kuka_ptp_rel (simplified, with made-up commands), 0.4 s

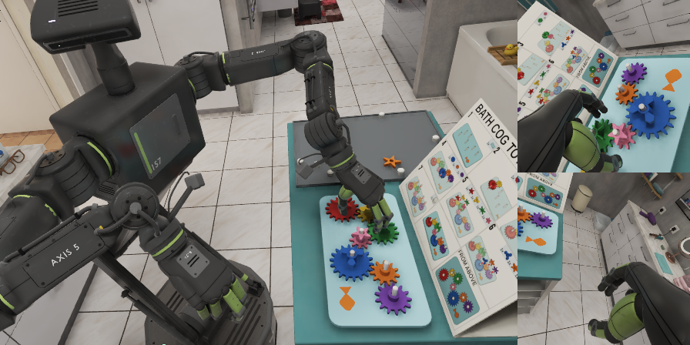R joints 99 72 -83 134 68 -86 68, 411 -268 182, -1 0 -100, 99 -13 -1, 45, tips 15 17 124, 24 76 125, 7 77 125, -10 40 66, -22 39 59. L joints 97 32 -103 100 60 -61 66, 552 76 91, 0 1 -100, -98 21 0, 68, tips 15 -5 124, 24 -89 125, 6 -89 125, -10 -39 64, -22 -39 59. Torso joints 399. Base. Camera 685 -500 738, -43 64 -64, 88 46 -12

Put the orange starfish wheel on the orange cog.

R: PTP_REL {A1 -0.14, A2 0.16, A3 -0.07, A4 0.01, A5 -0.13, A6 0.20, A7 -0.07}
R: GRIP(45.3)
L: PTP_REL {A1 0.29, A2 12.25, A3 -1.82, A4 3.38, A5 -1.76, A6 0.39, A7 0.57}
L: GRIP(68.7)
L: SET_ring({ring_x 0.1, ring_y -1.6, ring_z 2.7})
